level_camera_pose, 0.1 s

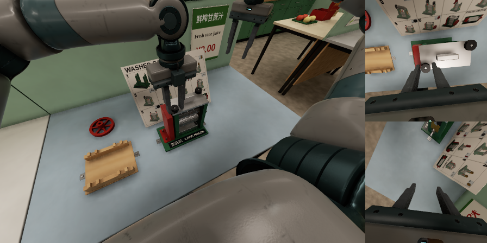R 243 250 582, 0 100 0, -79 0 62, 66. L -28 322 310, 0 100 0, 88 0 47, 37. Base. Head -26 52. Camera 1378, 0 80 61, 100 0 0
R561563395500600500421500562066 L493581327500600500588500547037 B500500500 E500500

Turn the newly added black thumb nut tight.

L493581327500600500546500589037
